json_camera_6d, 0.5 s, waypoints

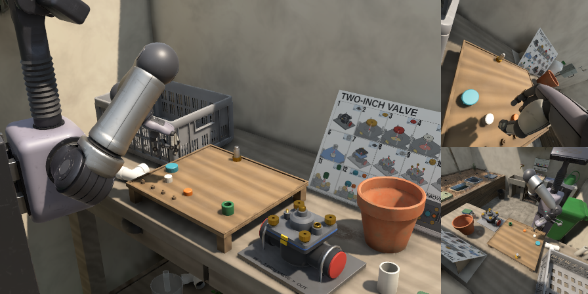R -151 14 1451, 4 91 42, 100 -3 -3, 20, tips 12 16 105, 13 62 105, 5 37 62, -9 34 56. Base. Camera 768, -4 -91 -42
{"arm": {"position": [-0.151, 0.014, 1.451], "rotation": [0.017, -0.419, 0.908, 0.999, -0.029, -0.032], "gripper": 0.020, "thumb": [0.012, 0.016, 0.105], "index": [0.013, 0.062, 0.105], "middle": [0.005, 0.037, 0.062], "ring": [-0.009, 0.034, 0.056]}, "base": [0.000, 0.000, 0.000]}

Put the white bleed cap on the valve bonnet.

{"arm": {"position": [-0.148, 0.082, 1.482], "rotation": [0.016, -0.421, 0.907, 0.999, -0.028, -0.031], "gripper": 0.021, "thumb": [0.013, 0.016, 0.104], "index": [0.012, 0.062, 0.105], "middle": [0.005, 0.037, 0.062], "ring": [-0.009, 0.034, 0.056]}, "base": [0.000, 0.000, 0.000]}
